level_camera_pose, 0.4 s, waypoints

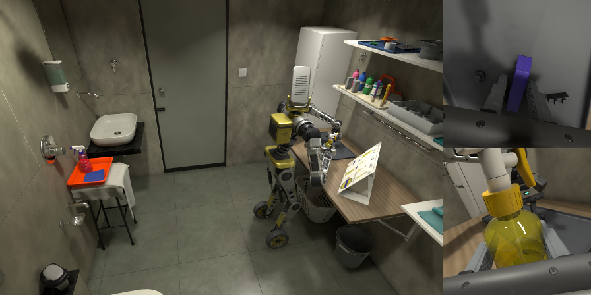R 866 1061 1673, 43 10 90, 90 0 -43, 60. L 982 1165 1853, 0 100 0, -99 0 16, 31. Base. Camera 2003, 0 54 84, 100 0 0
R717765668543510590590500457060 L745791713500600500401500516031 B500500500

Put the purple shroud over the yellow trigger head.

R717765668543510590590501457050 L745791713500600500401500516000
